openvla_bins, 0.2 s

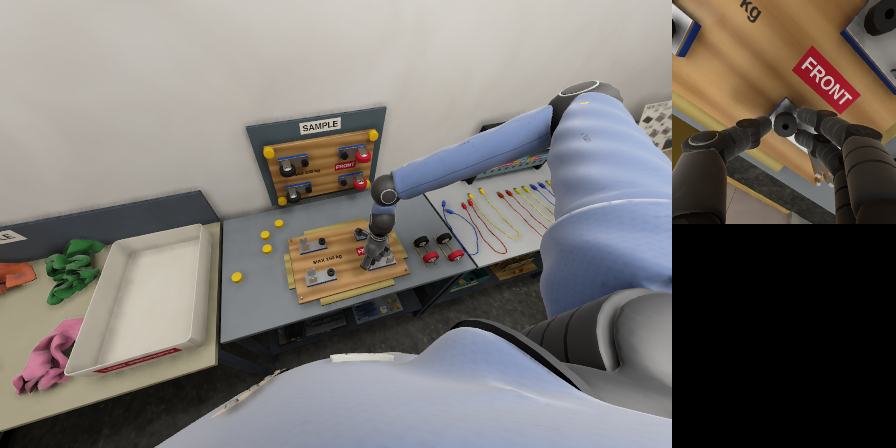R 143 144 890, 1 60 80, 61 -64 47, 28, tips 0 -26 176, 15 24 178, -15 25 178. Camera 858, 0 -61 -79

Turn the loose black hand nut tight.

129 130 129 128 89 78 47 128 128 128 128 128 128 128 128 128
